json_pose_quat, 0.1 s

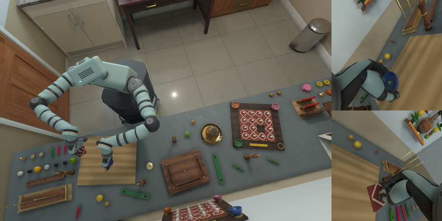R 620 -43 149, 0 0 -100, 97 -22 0, 5, tips 13 28 105, 20 48 105, 5 45 105. L 635 175 128, 0 -1 -100, -100 1 0, 43, tips 13 -9 104, 20 -65 105, 6 -65 105. Base. Camera 556 609 1182, -32 -15 -94, -26 96 -7
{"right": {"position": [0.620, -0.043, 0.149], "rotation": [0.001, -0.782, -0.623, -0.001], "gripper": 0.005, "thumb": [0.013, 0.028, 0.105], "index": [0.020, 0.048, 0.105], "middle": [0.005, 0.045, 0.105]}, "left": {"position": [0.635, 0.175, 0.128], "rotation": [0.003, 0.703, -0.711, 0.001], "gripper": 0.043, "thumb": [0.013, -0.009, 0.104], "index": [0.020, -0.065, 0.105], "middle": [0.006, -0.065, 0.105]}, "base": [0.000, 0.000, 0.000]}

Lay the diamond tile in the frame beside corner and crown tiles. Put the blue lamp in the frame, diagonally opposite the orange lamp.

{"right": {"gripper": 0.000, "thumb": [0.013, 0.036, 0.102], "index": [0.019, 0.044, 0.104], "middle": [0.005, 0.041, 0.104]}, "left": {"gripper": 0.028, "thumb": [0.013, -0.018, 0.103], "index": [0.019, -0.061, 0.104], "middle": [0.006, -0.061, 0.104]}, "base": [0.000, 0.002, 0.002]}
